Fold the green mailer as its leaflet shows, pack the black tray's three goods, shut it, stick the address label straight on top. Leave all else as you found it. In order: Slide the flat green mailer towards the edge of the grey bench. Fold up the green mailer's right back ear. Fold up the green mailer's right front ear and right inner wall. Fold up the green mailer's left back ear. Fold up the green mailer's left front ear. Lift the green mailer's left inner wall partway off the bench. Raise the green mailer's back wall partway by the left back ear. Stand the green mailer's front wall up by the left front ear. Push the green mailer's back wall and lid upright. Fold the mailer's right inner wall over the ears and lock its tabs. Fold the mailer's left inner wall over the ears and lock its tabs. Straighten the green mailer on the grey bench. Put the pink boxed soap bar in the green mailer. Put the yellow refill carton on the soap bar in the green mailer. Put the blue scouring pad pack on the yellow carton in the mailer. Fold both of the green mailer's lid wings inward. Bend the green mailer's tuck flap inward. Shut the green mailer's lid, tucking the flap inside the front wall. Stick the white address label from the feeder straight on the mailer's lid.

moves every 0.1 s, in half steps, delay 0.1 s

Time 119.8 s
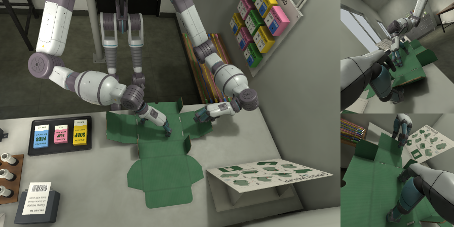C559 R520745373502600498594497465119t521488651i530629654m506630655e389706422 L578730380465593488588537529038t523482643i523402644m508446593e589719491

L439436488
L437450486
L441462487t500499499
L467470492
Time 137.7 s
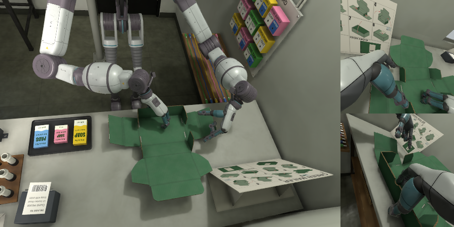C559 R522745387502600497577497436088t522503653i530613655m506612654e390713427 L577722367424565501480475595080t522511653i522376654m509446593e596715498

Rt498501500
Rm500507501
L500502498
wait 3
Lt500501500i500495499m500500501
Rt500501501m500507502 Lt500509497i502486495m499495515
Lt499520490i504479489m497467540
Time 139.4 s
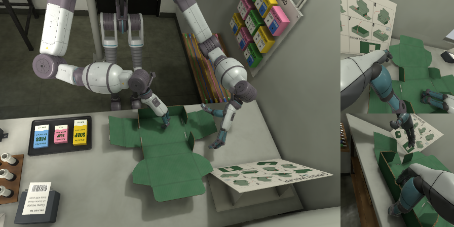C559 R522745387502600497577497436089t521504654i530613655m506614655e390713427 L577722367424565501480475595119t521545630i530340630m505340631e596715498

R501512494521498506500m501502501 L516574436511486527500
R501512494523498506500 L508574436512486525500
R501512496521498508500 L485554452507488518500
R500514498521500508500m500502502 L457528471
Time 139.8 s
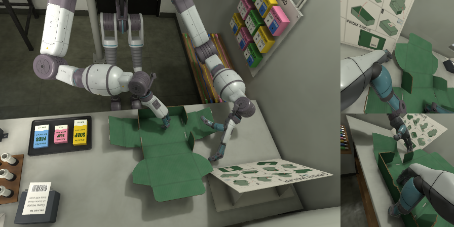C559 R523744386500600507577504437089t521504653i530613655m506614654e391711426 L579736355413550499478463590119t521545630i530340630m505340631e590717489

R498512498523500506500 L438508484
R498514498525498507500t499500501 L431502489498500498500
R500516498521498508500 L429504489
R500518500m501501502 L427504486498500500500i501501501
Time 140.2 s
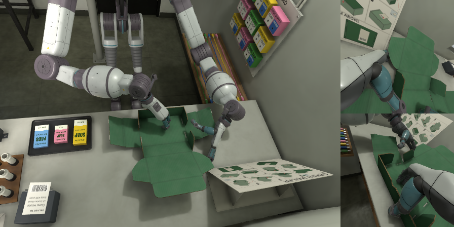C559 R523742386499599516577511437090t521503653i530613655m505614654e394710424 L566737352413549497476463590119t521545630i529339629m505340631e584721487

Rm502501502 L440506503496502499500
R499520506511498504500t499501500 L461502531494504497500
L480502551493504497500i502503502
L489502557490502498500
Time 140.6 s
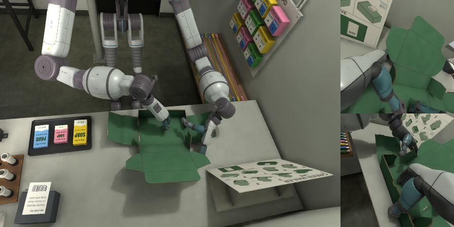C559 R523742385498598518577513437088t522503654i530613655m505612654e395709423 L555738355414550495475466591119t521545630i529339630m505340631e580725491

Rm503503503 L492500555494502499500
L490494551498502500500
L491488545500500500500
Rt498501499 L488490541500498500500i500501501
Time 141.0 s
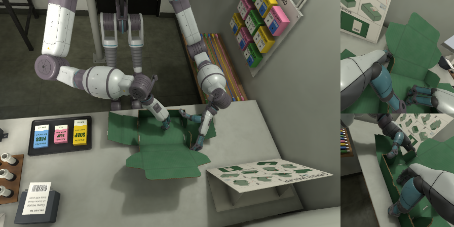C559 R523742385498598518576513437088t522504654i530613655m506612655e395709423 L553737366414551493475470592119t521545630i531340630m505340631e581729504

Rm502504502 L489490537500496498500
L489492535i499503503e495510536
Rm502505502 L488496530502496500500i499505504
Rt498500500 L487500526502496500500i499506504
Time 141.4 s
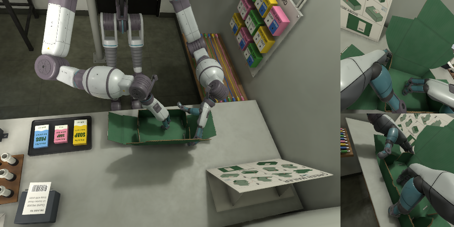C559 R523742385499598518577512437087t521504653i530613655m506611655e395709423 L551734374415552490471471591119t521545630i531336628m505340631e581731513

Rm501506502 L490508519496498499500i498507505
L492520511489500496500i498508505m501501501
Rm501507502 L493526503483500495500i498508505
L494530501481498494500i498508505m501502501
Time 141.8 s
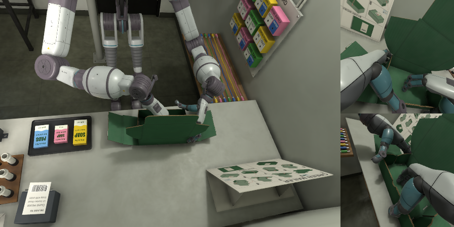C559 R523742385499598518577513437088t521504653i530613655m506611655e395709423 L550736378417554483467478592119t521545630i531338629m506339631e579733520

Rm501508502 L494526501487500495500t500496503i499504503m500504504
Rt499501501m501508501 L494518499t498497502m500501501
Lt495493505i499507505m500502501
Lt494495503i500506504m501501499
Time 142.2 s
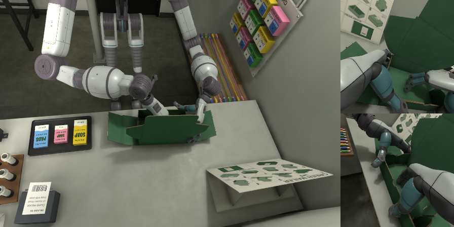C559 R522742386498598518577513437088t520504653i530613655m506612654e395709423 L550737377419555479466486593119t525545630i531337629m506340632e576735524

Rt501500500m501508501 L494516497498500502500
Lt493496502
hold
R502520502m501507502 L495516495
hold
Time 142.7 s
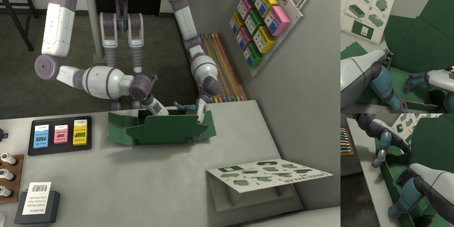C559 R522742386498598518577513437088t521504653i530613655m506612654e395709423 L550737377419555479466485593119t524545630i531338629m506340631e576735524

hold
R502514502495498503500t501498500i500502500m501510502
R502508502484498501500t501496500i500503500m501512502
R502500500478498498500i500503500m501514502 Lt498495503i498505503m499501501
R502488498478498498500m500509500e483496503
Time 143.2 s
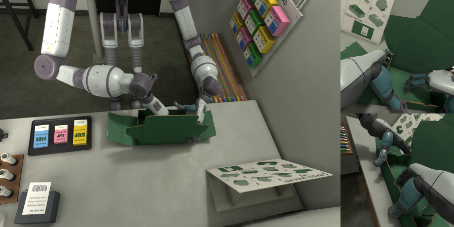C559 R522743386499599511577508437093t521502654i530614655m507617655e393710424 L550737377419555479465485593119t524545629i532338629m506340631e576735524

R500456500486498497500t500499500m499497499e492484488
R499428504m499492499e500474478
R499420504m499492499 L494516497
R494422499t500501500i500499500m500501500
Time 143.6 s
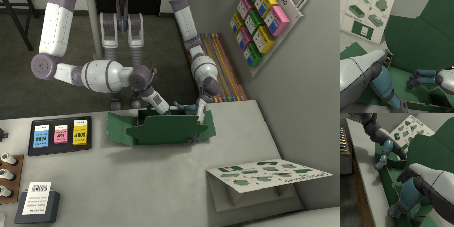C559 R522734386501600500578499437098t522500653i530616655m506621655e391707422 L550737377419555479466486593119t525546629i531338629m505341632e576736524

R458452486500492500500t500504500i500496500m500501500 Lt495495503i499505503m501500500
R420480471498484498500t500508500m500497500
R398496458499480496500t500504500i500496500m500492500
R396498458499480494500t500504500i500496500m500489500
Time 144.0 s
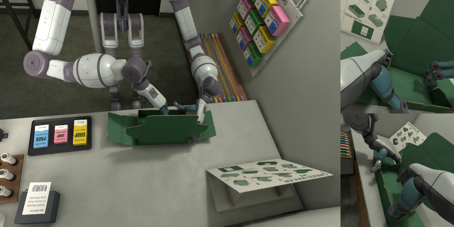C559 R514722383501600498581498442092t522503654i530613655m506619655e383702420 L550737377419555479466486593119t525546629i531339629m506341632e576735523

R400496459499480494500t500503500i500496500m500495500e396464523
R400496459499482496500i500497500m500496500
R398496456499482496500m500500499
R398498458501480496500t500507500i500495500m500497499
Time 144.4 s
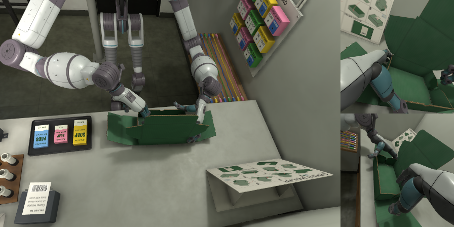C559 R492720375505600497589494454081t522508653i530608655m506610655e361694425 L550737377419555479466485593119t524546629i531339629m506341632e576735523

R400496459499480496500t500499500i500501500m500500499
R408496460499482496500t500506500i500496500m500497500
R442500475501490496500t500497500i500501500m500499501
R480502488
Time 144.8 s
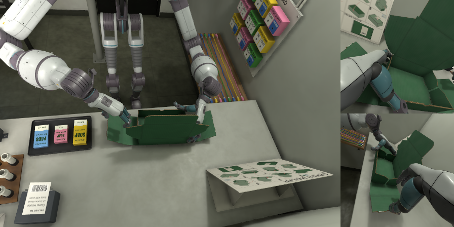C559 R471719366509599496594490468076t522510654i530607655m506608654e345687432 L550737377419555479466485593119t524546629i531339629m506341632e576735523

Ri500502500 Lt495495503i500504503m499501500
hold
hold
hold
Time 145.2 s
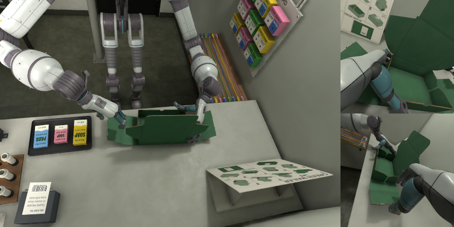C559 R468719365510599497594489469078t522509654i530607655m506607655e343686432 L550737377419555479466485593119t524546629i532338629m505341631e576735523

hold
R501504496
hold
hold
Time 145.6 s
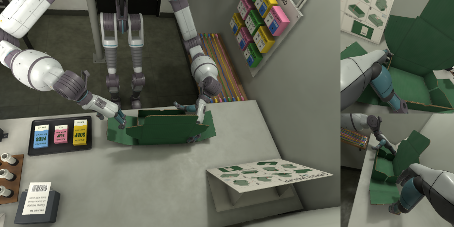C559 R468719365510599497594489469078t522509654i530607655m506607655e343687432 L550737377419555479466485593119t524546629i532338629m505341631e576735523

hold
R472504495
R444508494
R430508493 Lt497495503i498505503
R430512493t500501500i500499500m500498500
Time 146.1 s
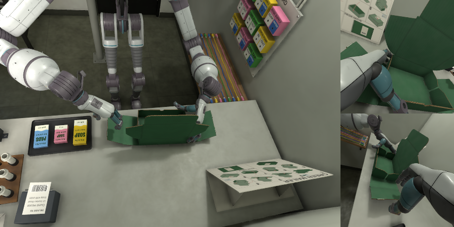C559 R463720364510599496594489469078t522509654i530607655m506607655e339685435 L550737377419555479466485593119t524546629i532338629m505341631e576735523

R435530490501508504500t500502500m500499500
R443550489503514507500t500512500i500493500m500496499
R465572491503510505500t500502500i500498500m500497500e486504522
R491580494502504502500t500503500i500496500m500495500
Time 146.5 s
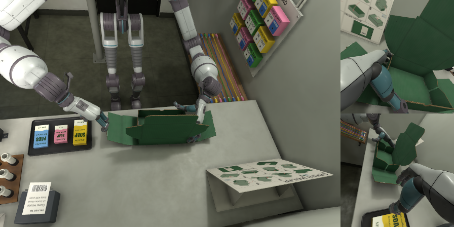C559 R449725363508600497593491464073t522512654i530605655m506605655e331683442 L550738377419555479466485593119t525546629i532339629m505341631e576735523

R533556500t500501500m500499500
R567518502498500500500t500511499i500493499m500498499
R581490503496496491500t501522497i500486499m500494499
R575484502493492482500t501526496i500483498m500491499
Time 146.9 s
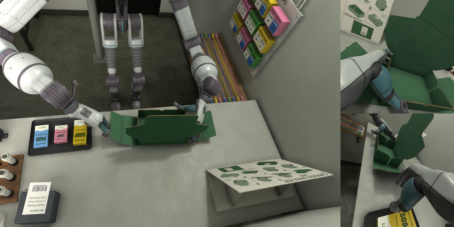C559 R453736363508600497592492462062t522517653i530600655m506601654e335688442 L550737377419555479466485593119t525545629i531338629m505341631e576735523

R557480501492488480500t502528493i500480496m500487498 Lt495496503
R545476500493486482500t499489502i500505501m500497501 L494514497
R539472497495486485500
R535472496497486485500m500504502
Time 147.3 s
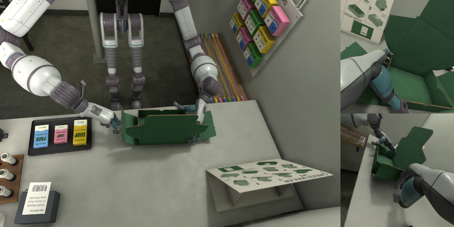C559 R467731363521597493593478470021t523544649i530581652m506589653e340692440 L550738377419555479466485593119t525546630i532338629m505341631e576735523

R523484496m500503501
hold
hold
hold
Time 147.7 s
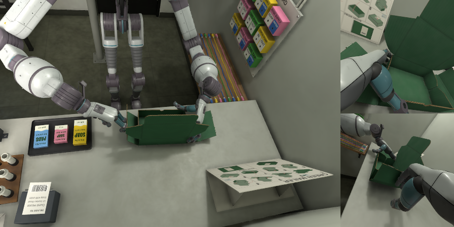C559 R472727363528596493593471476050t521523653i530593655m506594655e343694439 L550738377419555479466485593119t525546630i531339629m505341631e576735523

R533486498493486493500
R562472497486474487500 Lt494496503i500505504m501500501
R564478496486474489500
R548492495487480493500
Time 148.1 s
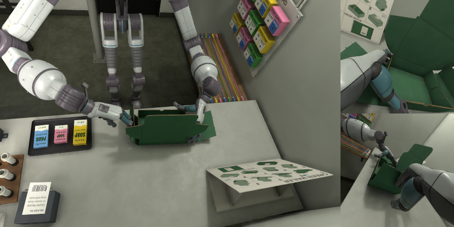C559 R480723363535593491593465489050t521523653i530593655m506594655e347696436 L550738377419555479466485593119t525545630i532339629m505341632e576735523

R540498495487486493500m501501499e527510485
R542500496487486493500m500500499
R552504494483482495500m500499500
R564508494476480498500
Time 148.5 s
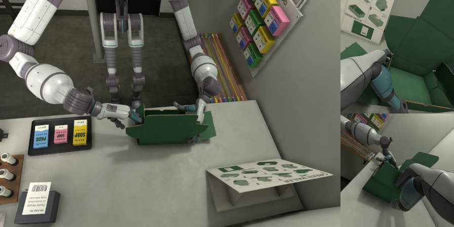C559 R490722362540590486591460505050t521523653i530592655m506594654e354698433 L550738377419555479465485593119t525545630i532339629m506341632e576735524

R558520495468484498500
R542534496465488500500i500504501
R523538496471496503500
R513530496477502504500i501503500
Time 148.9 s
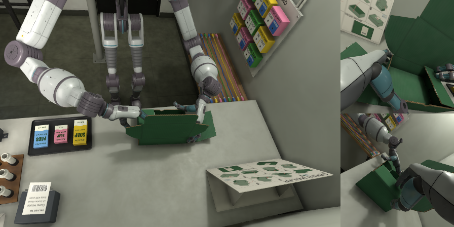C559 R501726361544585470589462524050t521523653i530593655m506593655e363703431 L550738377419555479465485593119t525545630i532339629m506341632e576735524

R509524498481504505500
R507524497481504505500t500502500i500499500m500498500
R505526497477504506500t500504500i500496500
R505530497472506509500t500506499i500494499m500498499
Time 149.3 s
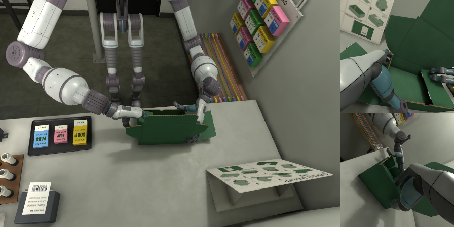C559 R502731360540581456591469527050t521524653i530595655m506592655e363705433 L550738377419555479465485593119t525545630i532339629m506341632e576735524

R502528498473510511500t500506499m500498499 Lt493496502i500504503
R500524498475512512500i500496499m500498499
R498522498475514514500i500497500
R498520500475514516500t500502500m500498500
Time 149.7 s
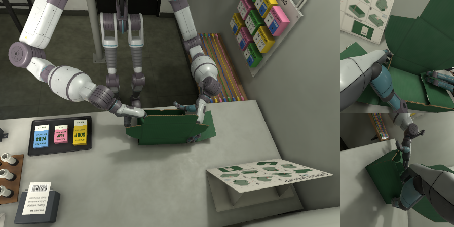C559 R502736359530573439595482525040t521530652i530590654m506590654e363709437 L550737377419555479465485593119t524546629i532338629m506341632e576735524

R496514499475516516500t500503500i500497500
R492508499475518514500t500504500i500496500m500498500
R496502497479518512500t500505500i500495500m500497500
R499502494484516511500t500505499i500493499m500497500
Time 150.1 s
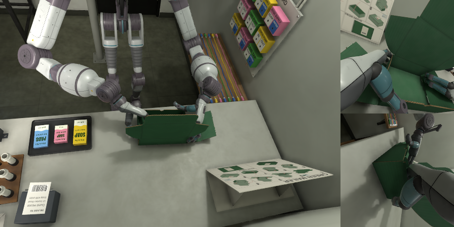C559 R500738359515563424599495516035t522533652i530589654m506588654e366717444 L550737377419555479465485593119t524545629i533338629m506341632e576735524

R501500492488516510500t501506499i500492499m500496500
R501502494490516510500t501506499i500492499m500496500
R501504496493510507500t500506499i500492499
R499506496t500506499i500492499m500496500
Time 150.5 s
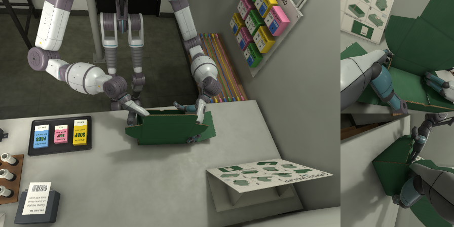C559 R500737358502557418600503505023t522540651i530584654m506583654e373724448 L550738377419555479465485593119t524545629i533338630m506341632e576735523

R499508496t500506498i500491498m500496499
R497508495t500506498i499490498m500496499
R497510495t501507498i499490498m500496499 Lt495496503i498504503
R499510496i500489498
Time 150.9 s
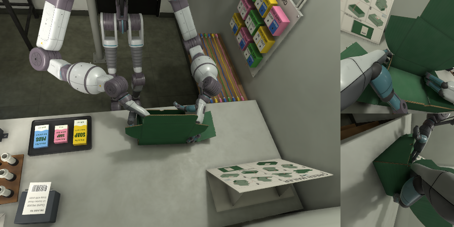C559 R500738358502556417600503504016t522544650i530582654m506578653e375725449 L550738377419555479465485593119t524545629i533338629m506341632e576735523

R499512496t502508498
R497514495t502510497i500488497m500497499
R497518495t503511497
R499520496t503512497i500488497m500497499
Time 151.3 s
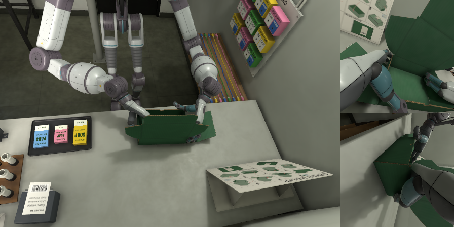C559 R500738358502556417600503504013t520545650i530580654m506577653e374725450 L550738377419555479466485593119t524545630i532338629m506341632e576735523

R499518496t504512497i500488497
Rt504514496i500489497m500496499
Rt505515495i500488496m500496499
Rt505516495m500495499
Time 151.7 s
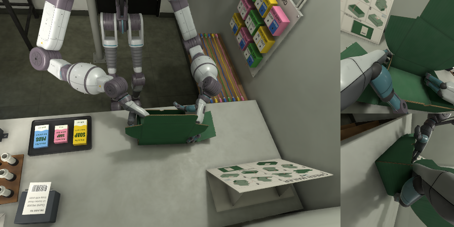C559 R500739358502556417600503504009t520547650i530577653m506575652e374726450 L550738377419555479466485593119t524545630i532338629m506341632e576735523

Rt506517494i500487496
hold
Rt506519493i499486496m501494498
hold
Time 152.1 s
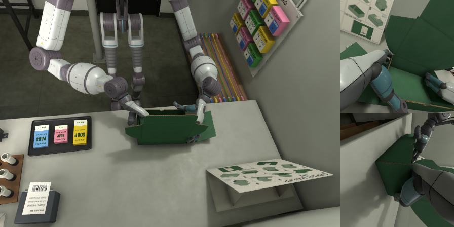C559 R500739358502556417600503504008t520547650i530576653m506575653e374726450 L550738377419555479466485593119t524545630i532338629m506341632e576735523

Rt507521492i500485495m500493498
Rt507522492i500484495
Rt507523491i500483494m500493497
Rt507525490m501492497
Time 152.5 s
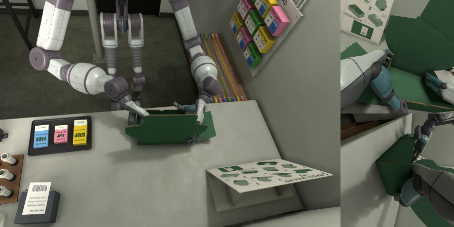C559 R500739358502556417600503504007t520547650i529575654m505574653e374726450 L550738377419555479466485593119t524545630i532338629m506341632e576735523

hold
Rt508526490i500482494
Rt508527489i500481493m500491496
hold
